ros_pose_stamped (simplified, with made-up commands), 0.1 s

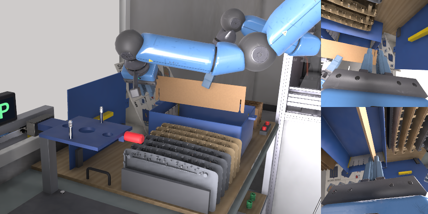R 518 205 257, 30 9 -95, -31 95 -1, 2. L 584 425 258, 31 -63 -71, 90 44 0, 16. Base. Camera -178 1218 549, 64 -71 -30, -74 -67 3
right_pose: {position: {x: 0.5181, y: 0.2048, z: 0.2569}, orientation: {x: -0.157, y: 0.975, z: 0.020, w: 0.155}}
right_gripper: {position: 0.0018}
left_pose: {position: {x: 0.5837, y: 0.4250, z: 0.2580}, orientation: {x: 0.491, y: 0.783, z: -0.201, w: 0.323}}
left_gripper: {position: 0.0156}
base: {forward: 0.0000, left: 0.0000, turn_left: 0.000}

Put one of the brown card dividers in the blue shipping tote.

right_pose: {position: {x: 0.5139, y: 0.2157, z: 0.2415}, orientation: {x: -0.159, y: 0.975, z: 0.023, w: 0.156}}
right_gripper: {position: 0.0000}
left_pose: {position: {x: 0.5838, y: 0.4247, z: 0.2581}, orientation: {x: 0.491, y: 0.783, z: -0.201, w: 0.323}}
base: {forward: 0.0001, left: 0.0000, turn_left: 0.000}
